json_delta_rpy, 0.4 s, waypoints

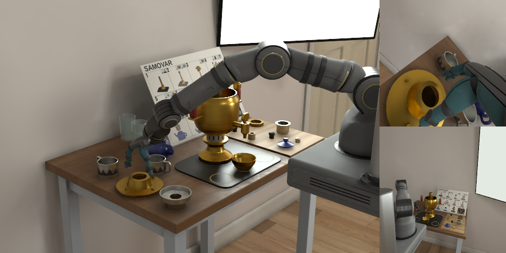R 579 331 63, 0 -1 -100, 100 1 0, 81, tips 13 -9 104, 20 87 105, 6 87 106. Base. Camera -526 1292 730, 64 -68 -35, -73 -68 -1

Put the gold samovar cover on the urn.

{"arm": {"position": {"x": 0.7, "y": 1.2, "z": -32.6}, "rotation": {"roll": 0.1, "pitch": -0.1, "yaw": 0.0}, "thumb": {"thumb_x": 0.1, "thumb_y": 0.2, "thumb_z": 0.4}, "index": {"index_x": -0.1, "index_y": 0.0, "index_z": 0.2}, "middle": {"middle_x": -0.1, "middle_y": 0.2, "middle_z": 0.0}}, "base": {"forward": -0.1, "left": 0.1, "turn_left": 0.0}}
